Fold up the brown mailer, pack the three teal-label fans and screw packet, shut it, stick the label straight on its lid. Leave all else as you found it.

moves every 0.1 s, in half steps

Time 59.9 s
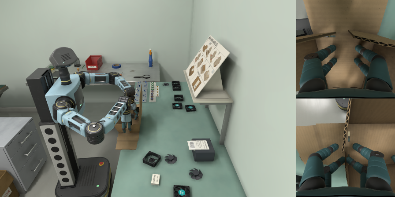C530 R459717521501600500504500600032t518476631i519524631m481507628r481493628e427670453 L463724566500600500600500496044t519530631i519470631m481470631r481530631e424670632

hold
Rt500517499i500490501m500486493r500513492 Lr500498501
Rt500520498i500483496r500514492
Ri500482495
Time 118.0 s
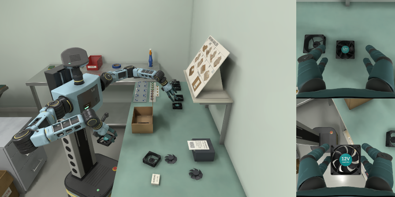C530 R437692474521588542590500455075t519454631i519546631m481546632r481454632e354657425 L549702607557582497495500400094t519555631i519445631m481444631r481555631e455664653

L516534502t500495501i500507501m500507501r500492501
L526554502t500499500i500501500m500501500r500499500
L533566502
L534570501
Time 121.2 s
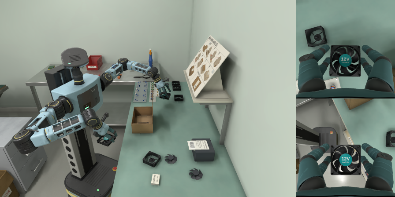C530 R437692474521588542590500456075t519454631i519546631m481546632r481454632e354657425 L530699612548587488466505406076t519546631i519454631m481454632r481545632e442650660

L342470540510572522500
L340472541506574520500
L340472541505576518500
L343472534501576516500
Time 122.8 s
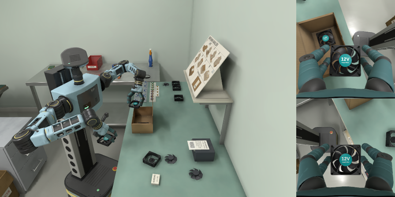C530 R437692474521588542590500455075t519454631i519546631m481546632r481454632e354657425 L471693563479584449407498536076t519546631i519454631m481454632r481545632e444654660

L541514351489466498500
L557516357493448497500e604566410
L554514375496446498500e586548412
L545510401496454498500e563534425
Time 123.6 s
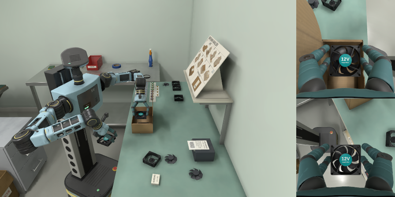C530 R436692474521588542590500455075t519454631i519546631m481546632r481454632e354657425 L482696535498582443400499502076t519546631i519454631m481454632r481545632e467668640

L499500498499498498500
hold
hold
hold
L508512502
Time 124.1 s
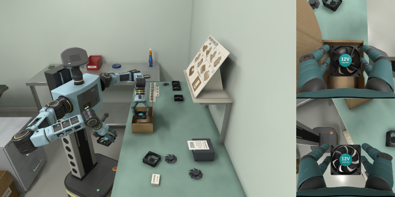C530 R437692474521588542590500455075t519454631i519546631m481546632r481454632e354657425 L482696535499582443400500501076t519546631i519454631m481454632r481545632e467668640

L518528502
L520560501
L514584500
L507590500
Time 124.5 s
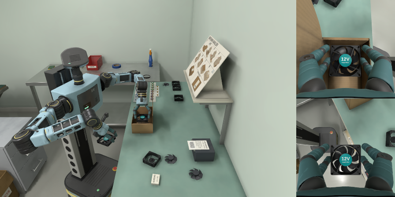C530 R437692474521588542590500455075t519454631i519546631m481546632r481454632e354657425 L485704535499582443400500501076t519546631i519454631m481454632r481545632e467670640

L501580502
L499560503
L499542503
L498522501
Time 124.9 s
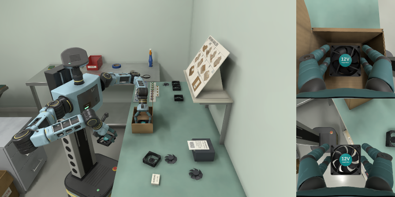C530 R437692474521588542590500455075t519454631i519546631m481546632r481454632e354657425 L486715535499582442400500501076t519546631i519454631m481454632r481545632e465674640

L498510501
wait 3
Lm500511500r500489500
Lm500504500r500496500
Lt500501500i500499500m500499500r500501500
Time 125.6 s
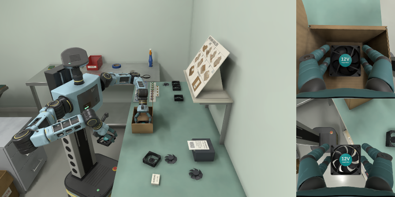C530 R437692474521588542590500455075t519454631i519546631m481546632r481454632e354657425 L486717535499582443400500501076t519546631i519454631m481453632r481545632e465674640

Lt500504500i500496500m500497500r500503500
Lt500506500i500494500m500495500r500505500
Lt500508500i500491500m500490500r500509500
Lm500494500
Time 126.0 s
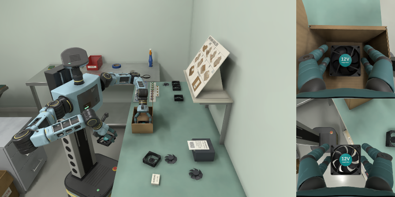C530 R436692474521588542590500455075t519454631i519546631m481546632r481454632e354657425 L486717535499582443400500501087t519552631i519449631m481448632r481550632e465674640

hold
R499498503 L498496501m500499499r500502499
R502498511 L498484501t500501500
R507498522 L498468501
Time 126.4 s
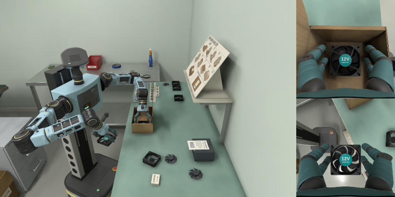C530 R437692474521588542590500455075t519454631i519546631m481546632r481454632e355657425 L486716535499582443400500501094t519555631i519445631m481445631r481555631e465674640

R513498534 L498436501
R517498544 L498410504502502499500
R520496552 L497398524506504498500
R521496553 L493402550511508495500
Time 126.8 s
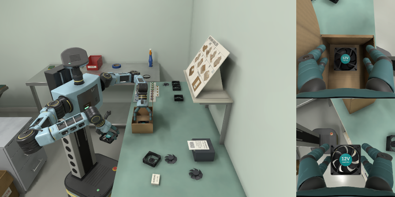C530 R439692480520588542590501456075t519454631i519546631m481546632r481454632e360657424 L486704536499582443400500502095t519556631i519445631m481444631r481555631e466671640

R521496553 L487428590520514494500
R521496553 L483456624528520491500
R521496553 L480478645534522490500
R521496553 L478486656536524489500
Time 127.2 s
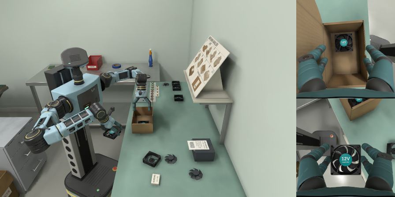C530 R443691489520588542590500456075t519454631i519546631m481546632r481454632e369657425 L484695553499589454401504511095t519556631i519445631m481444631r481555631e460663649

R521496553 L479490657537524490500
R520496552 L477490659538526492500
R520496552e551488512 L477490659539526494500e405456553
R520496552 L479490660537528495500
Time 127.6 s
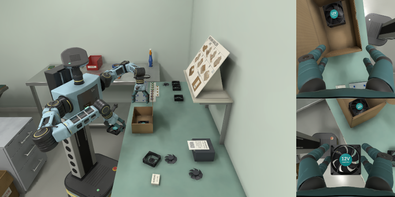C530 R447691498520588542590501456075t519454631i519546631m481546632r481454632e377656427 L481693579500596473404507525095t519556631i519445631m481444631r481555631e444654660

R520496552 L479492660538528496500
R521498551 L478492656537526497500
R517498544 L480492633534522497500
R513498534 L483492605528518498500
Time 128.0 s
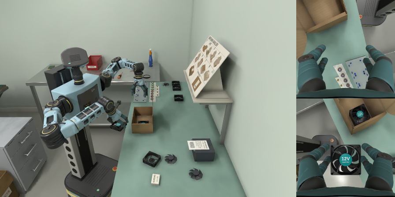C530 R450691506520588542590501456075t519454631i519546631m481546632r481454632e386654430 L477692604500600492408503540095t519556631i519445631m481444631r481555631e427648665

L488496565
R501498509 L493498533
hold
hold
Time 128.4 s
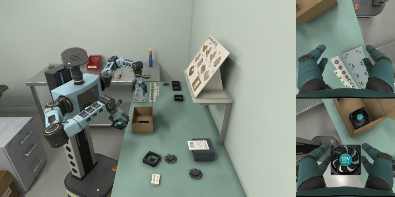C530 R451691509521588542590500455075t519454631i519546631m481546632r481454632e388654431 L476692612500600499411500545095t519556631i519445631m481444631r481555631e422646666

hold
hold
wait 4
B499500504
B494498515
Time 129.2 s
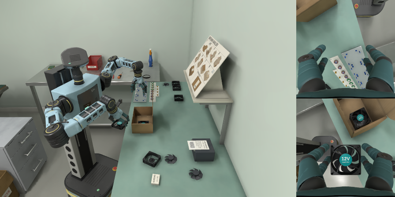C530 R452691509520588542590500456075t519454631i519546631m481546632r481454632e388654431 L476692613500600500410500544095t519556631i519445631m481444631r481555631e421646666

R497498499 B488496530
B483495545
B478494557
B475492566
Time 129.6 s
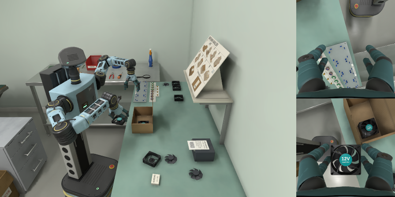C530 R449690522514588545595500469075t519454631i519546631m481546632r481454632e396654435 L458692629500600500405500531095t519556631i519445631m481444631r481555631e400646672

B473491571
B473491572
B474492568
B477493561
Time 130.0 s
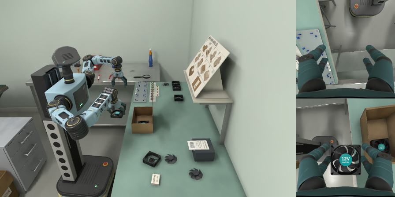C530 R442690540505588547599500489075t519454631i519546631m481546632r481454632e408654444 L429692647500600499401500511095t519556631i519445631m481444631r481555631e364646677

B481494550
B486496537
B492498521
hold
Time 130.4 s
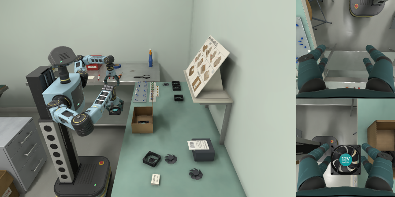C530 R437690548500588547600500499075t519454631i519546631m481546632r481454632e414654450 L414692653500600499400500501095t519556631i519445631m481444631r481555631e343646677

hold
hold
L497498499
hold
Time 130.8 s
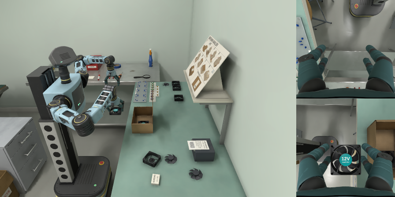C530 R438691548500588547600500499075t519454631i519546631m481546632r481454632e414654450 L415692652500600500400500501095t519556631i519445631m481444631r481555631e343646677

hold
hold
hold
R524502508
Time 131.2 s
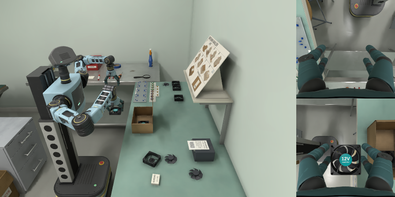C530 R438691548500588547600500499075t519454631i519546631m481546632r481454632e414654450 L415692653500600500400500501095t519556631i519445631m481444631r481555631e343646677

R553506518
R587510531
R611514542
R626514546
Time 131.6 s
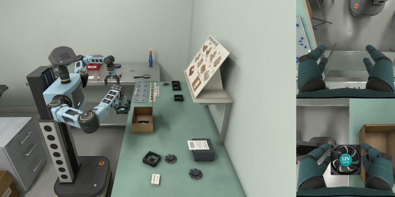C530 R452692553499588547600501499075t519454631i519546631m481546632r481454632e420655457 L415692652500600500400500501095t519556631i519445631m481444631r481555631e343646677

R633516549501502497500
R635516548
R631516546
R612512539
